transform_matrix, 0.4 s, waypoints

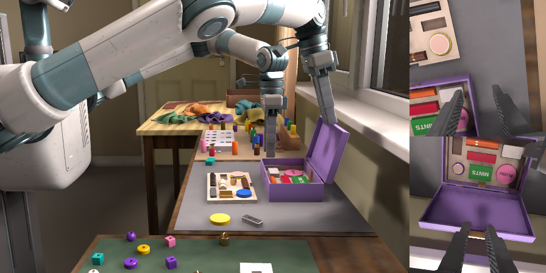R 769 -12 916, 26 -1 -97, 4 100 0, 29. L 642 106 800, -1 0 -100, 5 100 0, 50. Base. Camera 466 -917 1091, -1 97 -23, 100 1 -2
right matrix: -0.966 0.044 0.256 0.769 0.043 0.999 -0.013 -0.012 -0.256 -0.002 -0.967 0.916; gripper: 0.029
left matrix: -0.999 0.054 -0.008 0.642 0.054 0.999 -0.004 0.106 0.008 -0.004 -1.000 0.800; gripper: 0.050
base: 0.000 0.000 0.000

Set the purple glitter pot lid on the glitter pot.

right matrix: -0.966 0.045 0.256 0.770 0.043 0.999 -0.013 -0.012 -0.257 -0.001 -0.967 0.916; gripper: 0.024
left matrix: -0.995 0.096 0.000 0.775 0.096 0.995 0.002 0.174 0.000 0.002 -1.000 0.788; gripper: 0.039
